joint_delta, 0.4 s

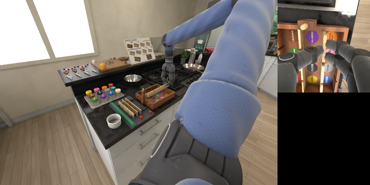R joints 16 129 -48 96 -62 34 -79, 326 -939 122, -5 1 -100, -94 33 5, 0, tips 0 -11 176, 15 11 177, -15 11 178. Torso joints 625. Base. Head -59 31. Camera 98 -87 544, 44 -73 -52, -86 -52 0

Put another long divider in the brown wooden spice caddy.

R498486496493503503502500t500524487i500481491m500479490 B500500500
